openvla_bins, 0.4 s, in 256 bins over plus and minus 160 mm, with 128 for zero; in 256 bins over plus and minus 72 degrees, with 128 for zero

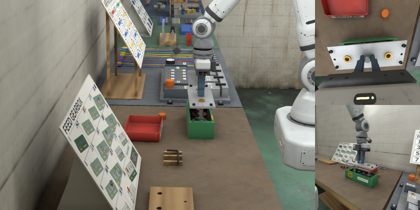R 149 -45 1799, -1 95 33, 1 -33 95, 19. Base. Camera 672, 1 -95 -33

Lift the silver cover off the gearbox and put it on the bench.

131 138 67 128 128 128 1 128 128 128
